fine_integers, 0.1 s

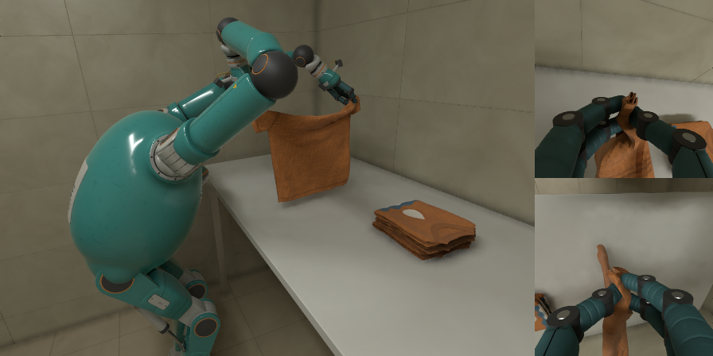R 323 -110 354, 26 22 -94, -3 98 22, 0, tips 0 -8 146, 12 4 148, -12 6 146. L 713 -106 350, 70 -25 -67, -11 -96 24, 0, tips 0 10 145, 12 -4 147, -12 -3 147. Base. Camera -21 -1042 490, 36 87 -34, 91 -40 -5
32272,-11029,35398,-66,28545,3201,0,0,-800,14649,1151,445,14778,-1152,566,14638,71289,-10633,35047,26466,-122,11117,0,0,986,14521,1152,-399,14666,-1151,-310,14661,0,0,0

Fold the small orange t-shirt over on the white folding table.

32265,-10176,34497,-50,28600,3284,0,0,1967,12937,1151,-1816,13523,-1151,-1437,13564,71361,-9698,34143,26601,-76,11180,0,0,-1593,13101,1152,1558,13577,-1151,1618,13580,-2,11,0
